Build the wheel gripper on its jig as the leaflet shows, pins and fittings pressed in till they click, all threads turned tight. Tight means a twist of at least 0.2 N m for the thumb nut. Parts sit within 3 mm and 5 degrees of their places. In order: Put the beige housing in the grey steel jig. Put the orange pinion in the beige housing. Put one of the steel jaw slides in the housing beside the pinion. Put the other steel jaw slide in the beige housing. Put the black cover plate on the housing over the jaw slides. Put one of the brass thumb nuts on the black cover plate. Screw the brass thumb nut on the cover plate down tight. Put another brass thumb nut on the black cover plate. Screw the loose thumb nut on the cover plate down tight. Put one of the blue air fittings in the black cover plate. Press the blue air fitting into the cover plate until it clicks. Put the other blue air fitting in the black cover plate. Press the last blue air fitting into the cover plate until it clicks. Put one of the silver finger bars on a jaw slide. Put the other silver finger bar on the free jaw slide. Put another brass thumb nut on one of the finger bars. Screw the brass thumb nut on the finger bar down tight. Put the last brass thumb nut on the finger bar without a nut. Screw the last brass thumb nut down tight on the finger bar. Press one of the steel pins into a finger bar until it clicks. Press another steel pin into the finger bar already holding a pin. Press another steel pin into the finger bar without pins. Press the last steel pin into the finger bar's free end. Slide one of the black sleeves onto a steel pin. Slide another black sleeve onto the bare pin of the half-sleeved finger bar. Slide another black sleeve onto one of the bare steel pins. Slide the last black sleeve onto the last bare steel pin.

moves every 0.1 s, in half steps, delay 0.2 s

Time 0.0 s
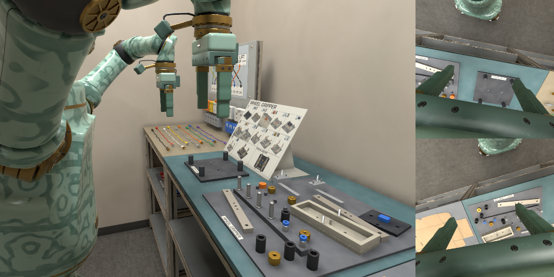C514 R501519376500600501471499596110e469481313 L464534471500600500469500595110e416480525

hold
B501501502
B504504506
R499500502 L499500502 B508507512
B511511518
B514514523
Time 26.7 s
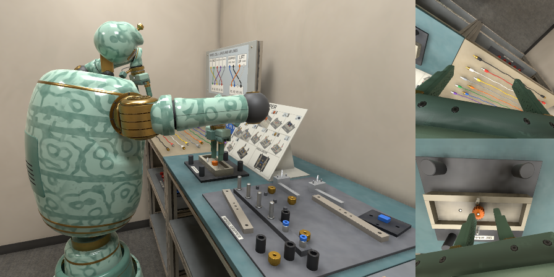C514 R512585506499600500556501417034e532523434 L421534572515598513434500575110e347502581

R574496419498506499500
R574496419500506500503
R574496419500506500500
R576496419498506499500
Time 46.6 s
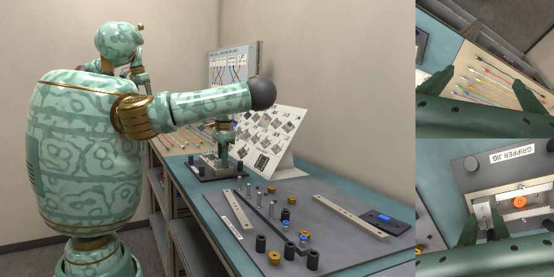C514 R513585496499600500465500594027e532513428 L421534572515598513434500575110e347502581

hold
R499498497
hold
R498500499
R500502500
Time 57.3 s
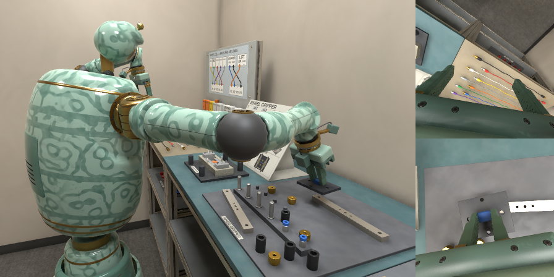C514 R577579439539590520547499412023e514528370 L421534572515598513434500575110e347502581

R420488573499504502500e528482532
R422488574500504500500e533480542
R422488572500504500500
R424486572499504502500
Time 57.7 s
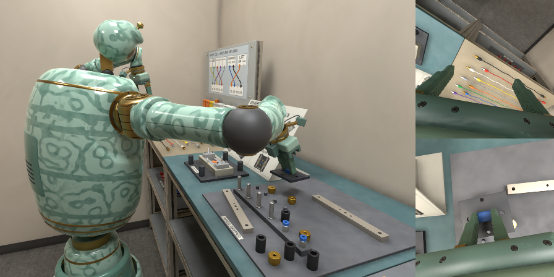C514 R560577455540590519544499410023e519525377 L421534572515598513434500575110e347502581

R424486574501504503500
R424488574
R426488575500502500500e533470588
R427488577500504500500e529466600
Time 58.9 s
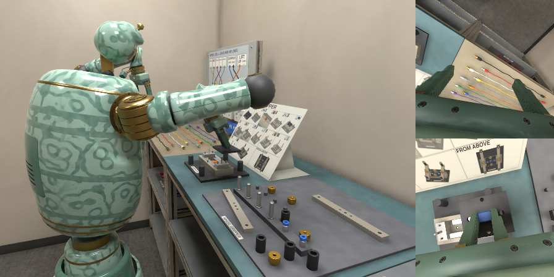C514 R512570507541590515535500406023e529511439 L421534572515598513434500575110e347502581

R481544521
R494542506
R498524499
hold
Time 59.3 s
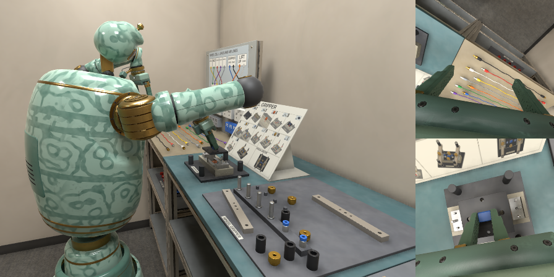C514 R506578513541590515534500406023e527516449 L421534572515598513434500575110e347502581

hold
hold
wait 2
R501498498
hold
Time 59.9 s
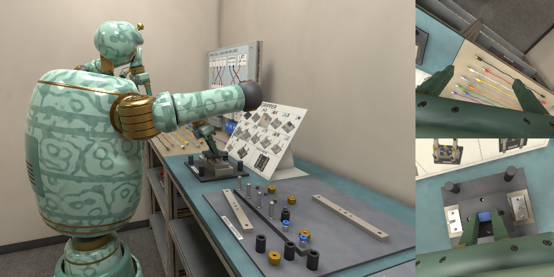C514 R506579513541590515535500406023e528516449 L421534572515598513434500575110e347502581

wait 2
R501500498
R501504498
R500508500
R498510499
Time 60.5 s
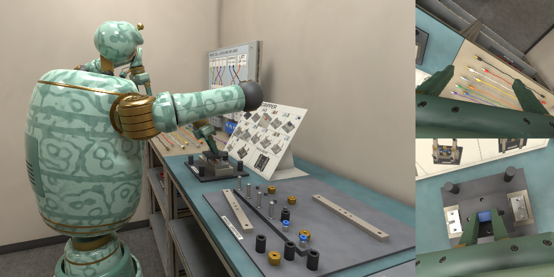C514 R506580512541590515535500406023e528517448 L421534572515598513434500575110e347502581

R498508499
R498506499
R500508500
R500508500
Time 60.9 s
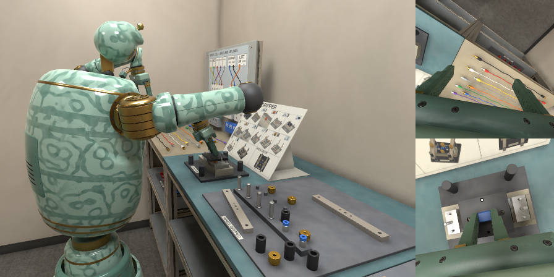C514 R506582512541590515535500406023e528518449 L421534572515598513434500575110e347502581

R499508497
R499508497
R498508499
R500508500
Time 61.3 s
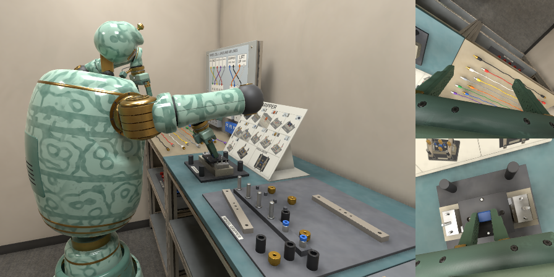C514 R506584512541590515535500406023e528519449 L421534572515598513434500575110e347502581

R500508500
R498508499502500501500
R498506499
R499498497500500500500
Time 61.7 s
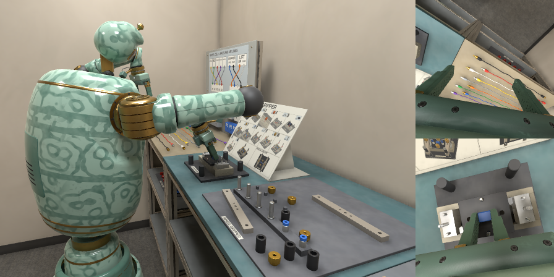C514 R506586513541590515535500406023e528521449 L421534572515598513434500575110e347502581

hold
hold
hold
hold
R500498500
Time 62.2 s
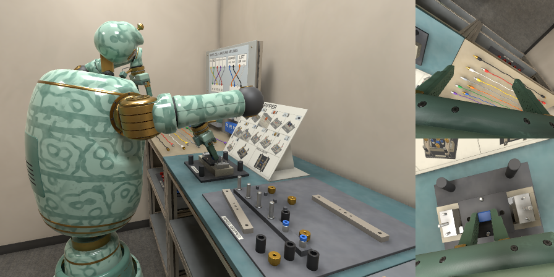C514 R506586512541590515535500406023e528521449 L421534572515598513434500575110e347502581

R500498500500500500510
R498498499500500500509
hold
hold
R501490498
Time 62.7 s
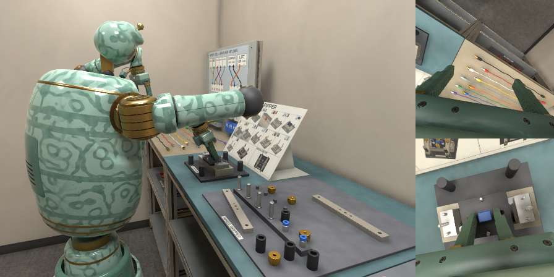C514 R506586512541590515535500406032e528521449 L421534572515598513434500575110e347502581

R501472498
R504456493499498502500
R515450480497492503500
R528460465496484505500
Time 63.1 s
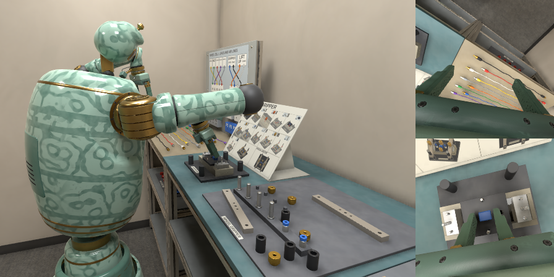C514 R507581512540590515536500407032e528518447 L421534572515598513434500575110e347502581

R539482451493474508500
R544500443492468512500
R547508437492468512500
R548510436492468512503
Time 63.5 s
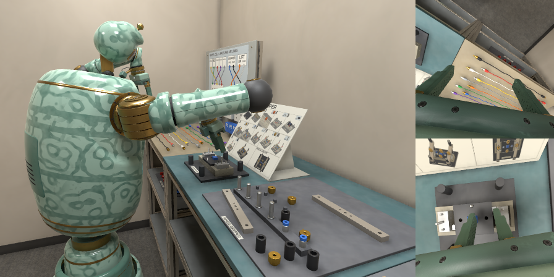C514 R514576502532593518551499414032e532516430 L421534572515598513434500575110e347502581

R548508436490468512500
R548508436490468512500
R548508436490466512500
R548508436491466510500
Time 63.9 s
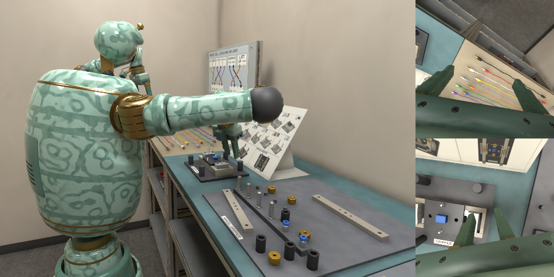C514 R525578488519597518571499429035e532519409 L421534572515598513434500575110e347502581

R550508436487468506500
R550508434486468506500
R550508434486468506500
R550508434487468506500
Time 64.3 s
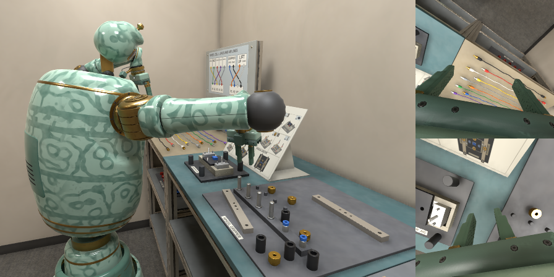C514 R536580474509599513586499449035e528521395 L421534572515598513434500575110e347502581

R550508434488466505500
R548508436486466504500
R544510441486468504500
R536518453488476505500
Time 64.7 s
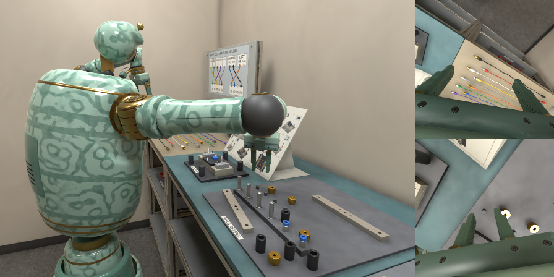C514 R548583458501600504597500474035e525522388 L421534572515598513434500575110e347502581

R522528471493488502500e500500500
R510528488
R501514496
R499504497
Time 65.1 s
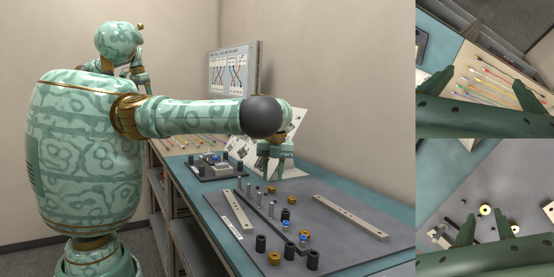C514 R552587453500600500598500482035e525522387 L421534572515598513434500575110e347502581

R498498499500498500500
hold
hold
R500512500
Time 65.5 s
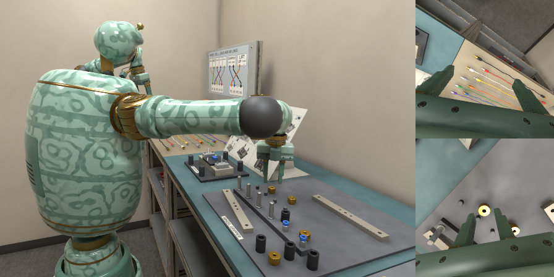C514 R552588453500600500599500483035e525522387 L421534572515598513434500575110e347502581

R500524500
R500528500
R498524499
R498516499
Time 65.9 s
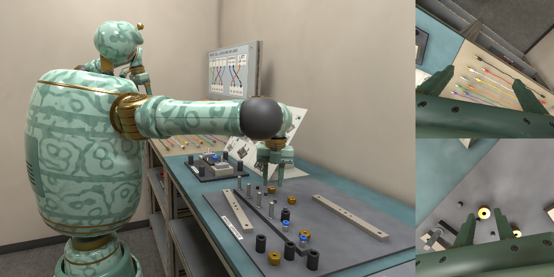C514 R552592453499600499599500483035e525524387 L421534572515598513434500575110e347502581

hold
hold
R500498500500500500465
hold
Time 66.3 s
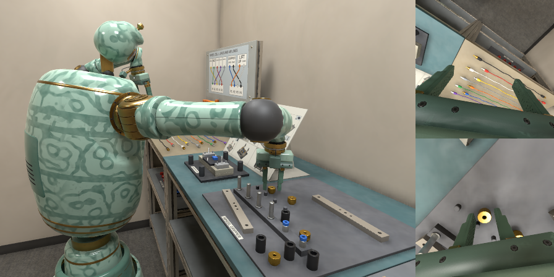C514 R552594453500600499599500483034e525524388 L421534572515598513434500575110e347502581

hold
hold
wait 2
R498478499
R496460505
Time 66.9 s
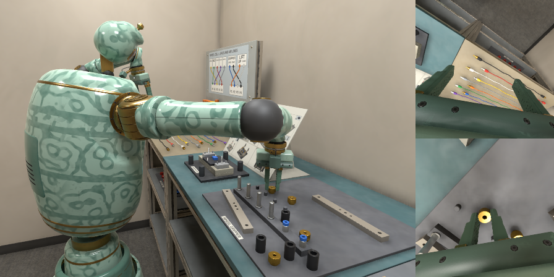C514 R552594453499600499599500483022e525524388 L421534572515598513434500575110e347502581

R484452524500492500500
R471456545500482500500
R458468566500476500500
R449478580500472500500
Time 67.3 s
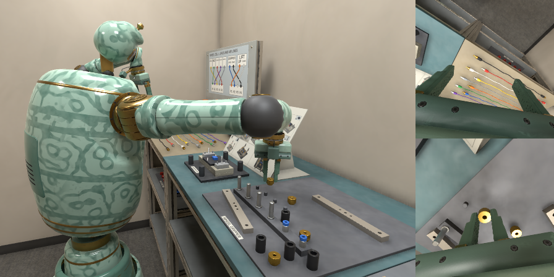C514 R549585458500600500599500489022e526521390 L421534572515598513434500575110e347502581

R446484584500468500500e521474574
R448484584500468500500e517476577
R447484586502468501500
R445486585502468501500
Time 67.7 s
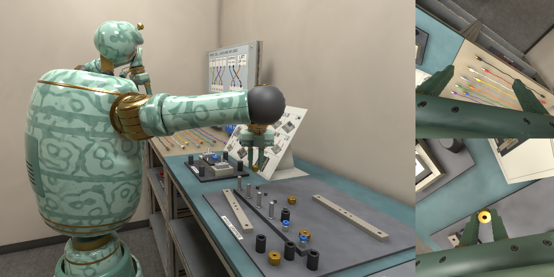C514 R538581476500600499599500512022e531516405 L421534572515598513434500575110e347502581

R445484585502468501500
R445484585500470500500
R445484585500470500500
R448484584502468501500
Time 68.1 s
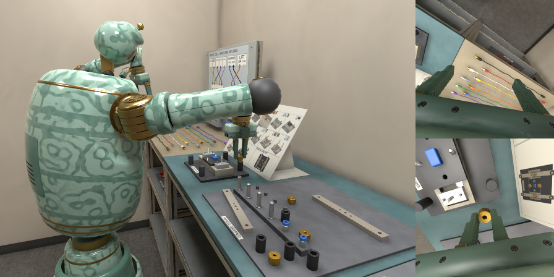C514 R526578495500600499594500535022e532514424 L421534572515598513434500575110e347502581

R450488578502468501500
R455494570502472501500
R470512547502484501500
R486524523502494501500
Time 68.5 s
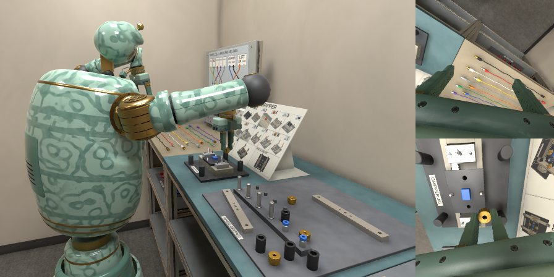C514 R516576512500600499583501555022e529512442 L421534572515598513434500575110e347502581

R496520505
hold
hold
hold
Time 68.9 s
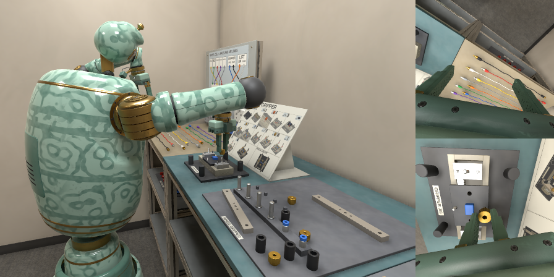C514 R514580515499600500582501557022e528514445 L421534572515598513434500575110e347502581

R500500500
R500506500499500497500
R501508498
R501508498
R501510498
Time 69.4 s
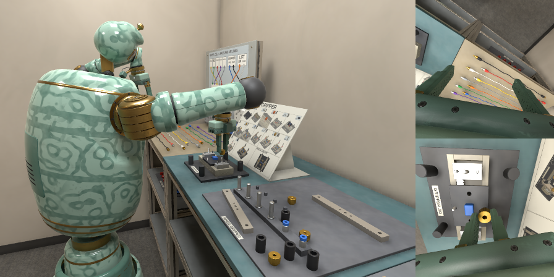C514 R514581515500600500582500557022e528514446 L421534572515598513434500575110e347502581

R498510499
R500498500
hold
hold
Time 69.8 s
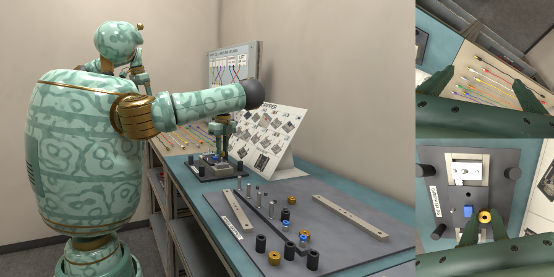C514 R514583515500600499582500557022e528515446 L421534572515598513434500575110e347502581

hold
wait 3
R497500497
hold
R498500499
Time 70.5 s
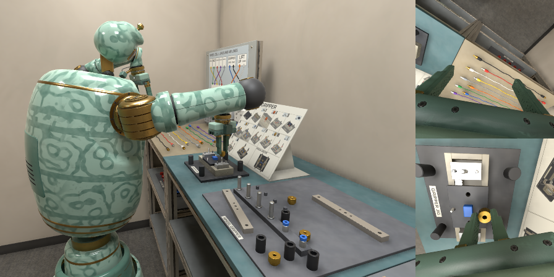C514 R514582515500600500582500557022e528515445 L421534572515598513434500575110e347502581

R500502500
R500504500
R500506500
R498508499
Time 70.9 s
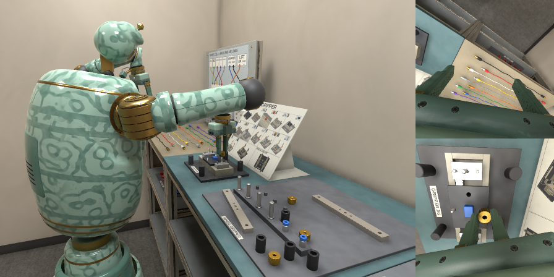C514 R514583515500600499582500557022e528515446 L421534572515598513434500575110e347502581

R499508497
R501504498
hold
hold
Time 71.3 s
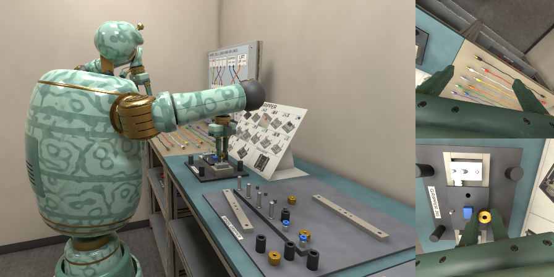C514 R514584515500600500582500557022e528516446 L421534572515598513434500575110e347502581

R500504500502544501500
R500504500502588501500
R500504500500606500500
R498504499500608500500
R498504499501608498500
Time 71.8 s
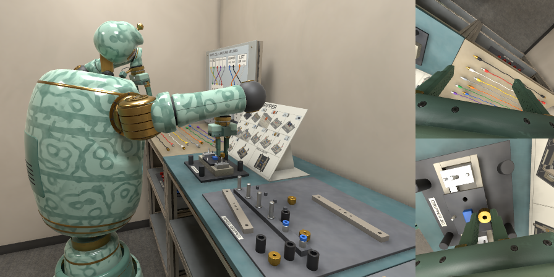C514 R514584515500600500598500520022e529518445 L421534572515598513434500575110e347502581

R498504499500608500500
R498504499502608501500
R498504499503608499500
R498504499500608500500
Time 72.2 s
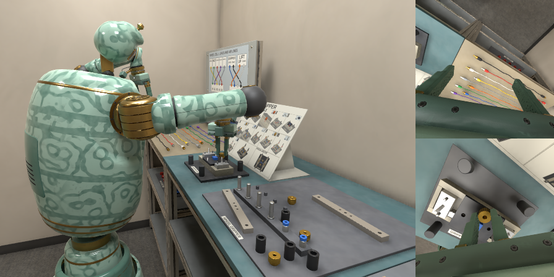C514 R514584515500600500583500444022e529521445 L421534572515598513434500575110e347502581

R498504499500608500500
R498504499500608500500
R498504499502608501500
R498504499502610501500
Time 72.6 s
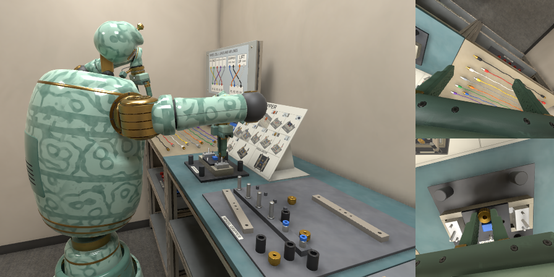C514 R514584515501600500508500400022e530525445 L421534572515598513434500575110e347502581

R498504499502610501500
R497504501502608501500
R499504502502608501500
R499504502502608501500
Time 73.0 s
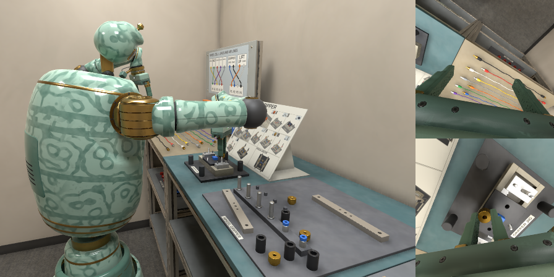C514 R514584515501600500441500419022e530530445 L421534572515598513434500575110e347502581

R499504502502600501500
R499504502502564501500
R499504502502524501500
hold
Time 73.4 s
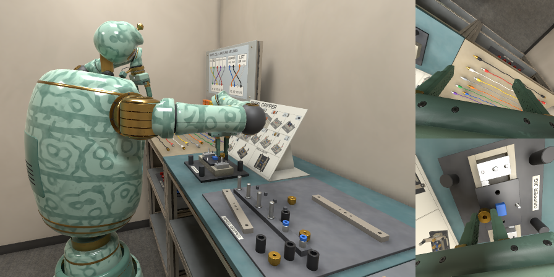C514 R514584515500600499402500480022e529534446 L421534572515598513434500575110e347502581

hold
R500500500500500500500
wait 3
R500498500
hold
hold
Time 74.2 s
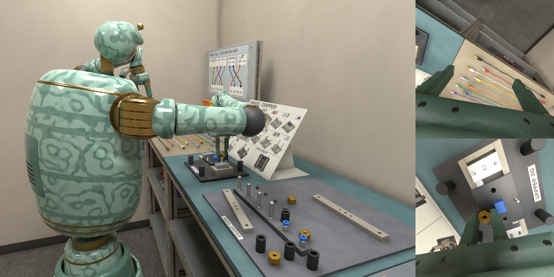C514 R514584515500600499401500484022e529534446 L421534572515598513434500575110e347502581

hold
R500500500500500500510
R500500500500500500509
R498500499500490500500
R498500499502454501500
R501502498502416501500
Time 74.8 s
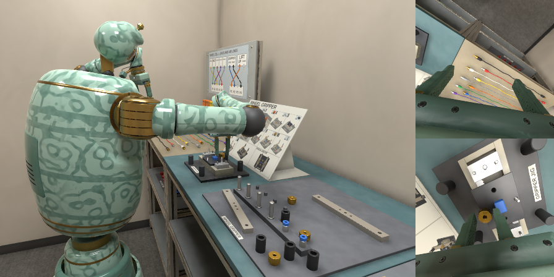C514 R514584515500600499401500483031e529534446 L421534572515598513434500575110e347502581

R501502498500398500500
R500500500500394500500
R500498500500394500500
R501500498500396500500
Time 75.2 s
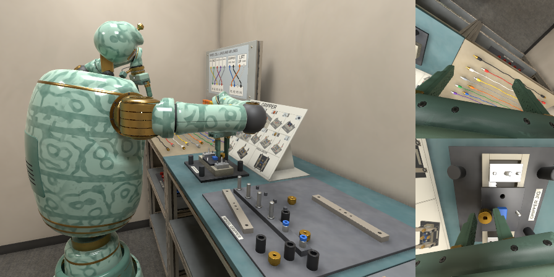C514 R514585515500600500429500429031e530530445 L421534572515598513434500575110e347502581

R499500497500396500500
R498498499500394500500
R500498500500394500500
R500498500500396500500
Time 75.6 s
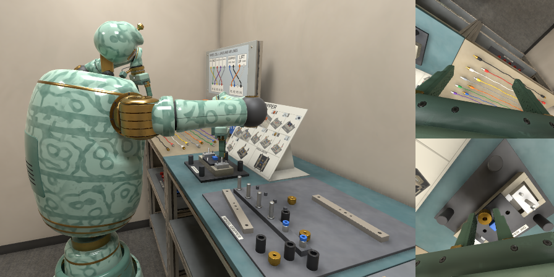C514 R514585515500600500500500400031e530526445 L421534572515598513434500575110e347502581

R498500499500396500500
R499500497500394500500
R501498498500394500500
R500498500500396500500
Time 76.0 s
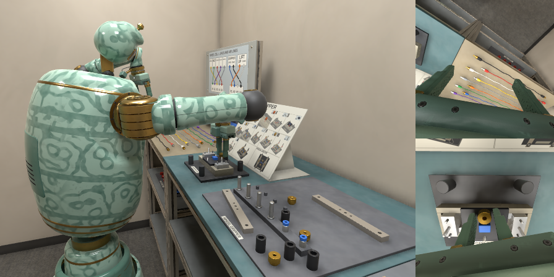C514 R514585515500600500571500429031e529521445 L421534572515598513434500575110e347502581

R500500500500396500500
R500500500500396500500
R499498497500394500500
R499498497500394500500
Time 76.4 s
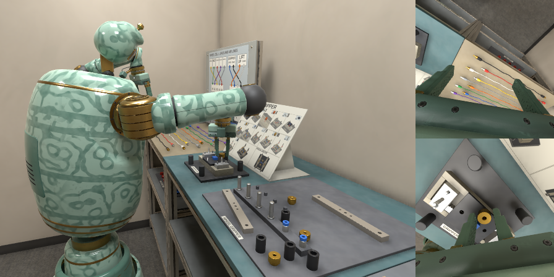C514 R514585515500600500600500500031e529518445 L421534572515598513434500575110e347502581

R500498500500396500500
R500500500500396500500
R500500500499394502500
R499498497497394501500
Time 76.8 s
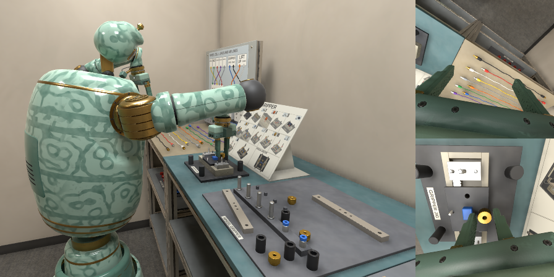C514 R514585515500600500571500570031e528515446 L421534572515598513434500575110e347502581

R500498500500396500500
R498500499500406500500
R498500499500442500500
R500498500
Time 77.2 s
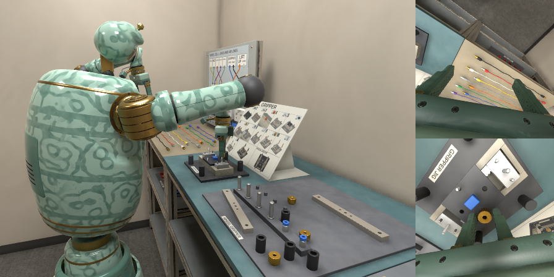C514 R514585515500600500493500600031e528512446 L421534572515598513434500575110e347502581

R501498498500498500500
hold
R501500498500500500469
R500500500
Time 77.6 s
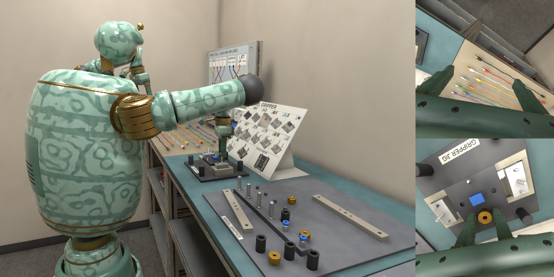C514 R514585515500600500484500599031e528512446 L421534572515598513434500575110e347502581

hold
hold
R498498499500510500500
R498498499500548500500
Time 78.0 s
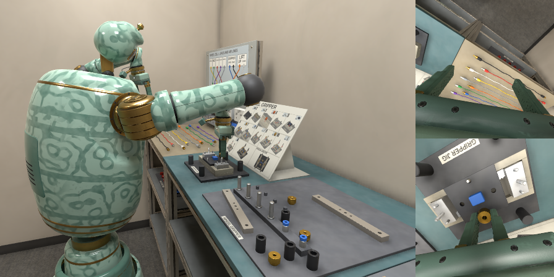C514 R514585515500600500484500599022e528512446 L421534572515598513434500575110e347502581

R498498499500586500500
R498498499500602500500
R498498499500604500500
R498498499500604500500
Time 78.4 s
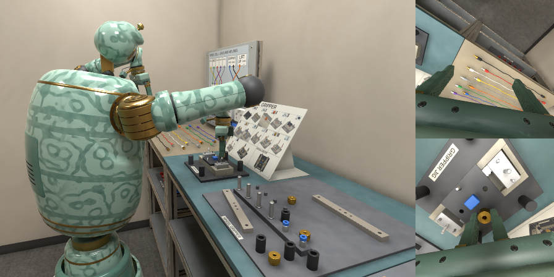C514 R514585515500600500536501593022e528514446 L421534572515598513434500575110e347502581

R500498500500604500500
R499498502501606498500
R499498502501606498500
R499498502500604500500
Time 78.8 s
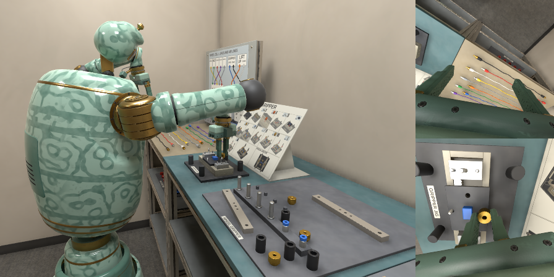C514 R514585515500600500595500531022e529516445 L421534572515598513434500575110e347502581

R499498502500604500500
R501498503501606498500
R501498503501606498500
R501498503501604498500
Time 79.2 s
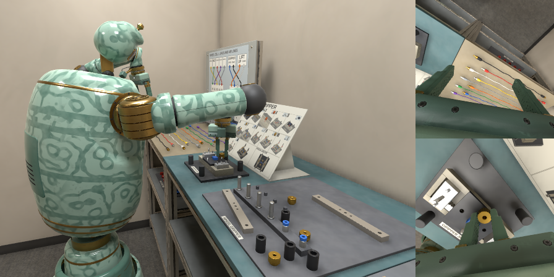C514 R514585515499600499593500464022e529520445 L421534572515598513434500575110e347502581

R501498503501604498500
R502498501501606498500
R502498501501606498500
R504498501501604498500
